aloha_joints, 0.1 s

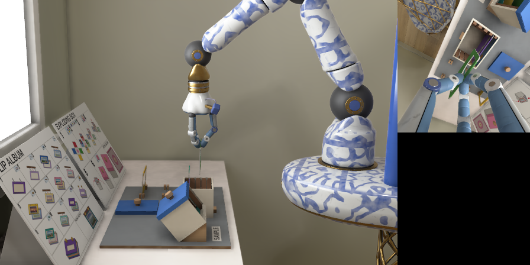R joints -12 19 2 111 -5 51 -2, 463 86 198, 0 -6 -100, 94 33 -2, 0, tips 0 -9 146, 6 4 146, -6 4 146. Torso joints 524. Base. Camera -2 1423 528, 32 -92 -21, -94 -33 1
[-0.214, 0.338, 0.036, 1.935, -0.090, 0.890, -0.036, 0.00, 0.000, -0.009, 0.146, 0.006, 0.004, 0.146, -0.006, 0.004, 0.146, 0.524, 0.000, 0.000, 0.000]

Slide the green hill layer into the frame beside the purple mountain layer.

[-0.297, 0.368, 0.050, 1.898, -0.116, 0.913, 0.075, 0.05, 0.000, 0.007, 0.137, -0.012, -0.007, 0.132, 0.012, -0.007, 0.133, 0.524, 0.000, 0.000, 0.000]
